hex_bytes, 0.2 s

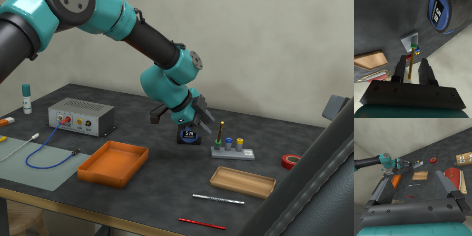R 308 240 636, -11 18 98, 93 37 3, 94. L 105 447 1072, 66 71 25, 22 -51 83, 31. Camera 1343, 2 37 93, 100 -7 0

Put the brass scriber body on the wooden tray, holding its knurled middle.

800800800800800800000800806903800800800B28
